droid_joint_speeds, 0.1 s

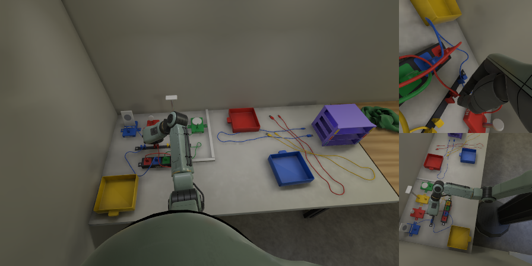R joints 9 26 75 40 -82 -101, 717 31 54, 41 -2 -91, 9 100 2, 0, tips 20 48 149, 22 62 150, 8 53 79, -13 49 71. Torso joints 674. Base. Head -17 51. Camera 103 -22 848, 59 -18 -78, -29 -96 0

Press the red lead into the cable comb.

[-0.03, 0.12, -0.27, -0.01, 0.22, -0.08, 1.00, 0.000, 0.000, 0.000, 0.000, 0.000, 0.000, 0.000, 0.005, -0.013, 0.000, 0.000, 0.000, 0.000, 0.000, 0.000, 0.00, 0.00, 0.00]
